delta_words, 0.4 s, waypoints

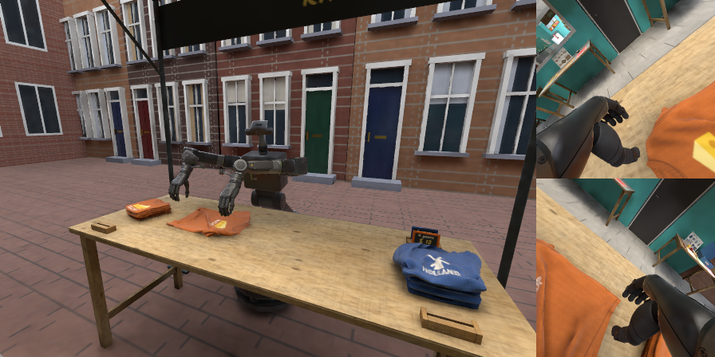R -479 403 1302, 0 100 0, -42 0 -91, 55, tips 15 12 124, 21 82 126, 4 82 126, -13 82 121, -28 84 109. L -195 412 1108, 0 100 0, 42 0 91, 56, tips 15 -12 125, 21 -82 125, 4 -82 126, -13 -83 121, -28 -85 110. Base. Camera 545, 0 22 98, 100 0 0

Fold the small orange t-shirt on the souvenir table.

R left 9 down 58 near 5 tipaway 0 open 2t500499500i500502500m500501500r500502500l500501500 L right 1 down 53 away 7 open 1t500502500i500499500m500499500r500499500l501498500 B500500500
